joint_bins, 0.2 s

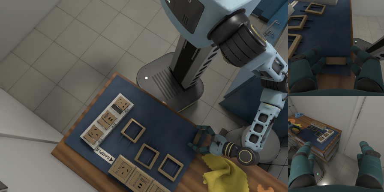R joints -11 42 53 133 -71 93 -121, 358 -299 409, 52 70 -49, 82 -57 6, 112, tips 19 -66 131, 19 66 131, -19 66 131, -19 -66 131. L joints -48 25 42 96 99 -83 -17, 210 405 41, 40 -66 -63, -86 -51 0, 69, tips 19 43 131, 19 -43 131, -19 -34 133, -19 34 133. Torso joints 737. Base. Camera 463 343 987, -15 -23 -96, -86 51 2

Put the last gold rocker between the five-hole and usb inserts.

128 128 128 128 128 128 128 255 128 128 128 128 128 128 128 128 128 128 128 128 122 125 131 144 125 133 140 160 128 128 128 128 128 128 128 128 128 128 128 128 128 128 128 128
